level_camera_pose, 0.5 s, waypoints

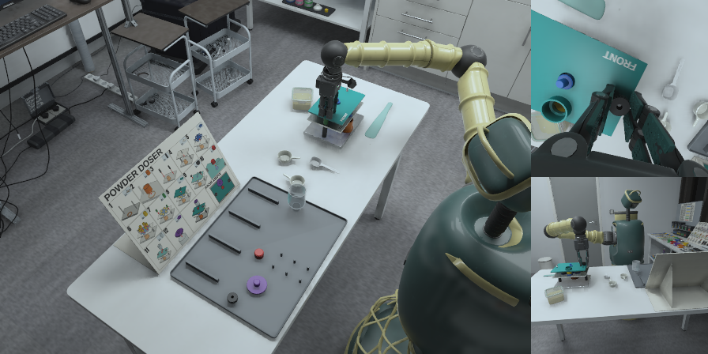R 213 1040 1248, 0 100 0, -44 0 -90, 25. Base. Camera 1185, -1 75 67, 100 1 0
R553760562500600500456500410025 B500500500

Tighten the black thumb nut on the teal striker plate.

R553760562500600500400500492017
